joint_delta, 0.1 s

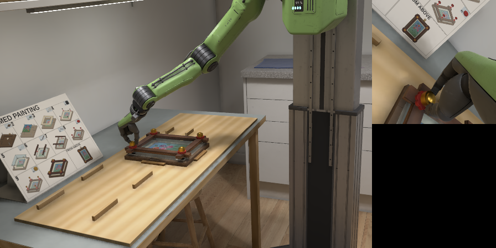R joints 8 40 58 -72 71, 352 -606 81, -25 -3 -97, 10 -99 0, 7, tips 12 31 124, 16 61 125, 7 44 63, -10 42 56. Torso joints 887. Base. Camera 1536 531 648, -77 -56 -30, -57 82 -7

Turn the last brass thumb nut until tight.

R579487407436678493t506519494i502489496m500501499r500500500 B500500500
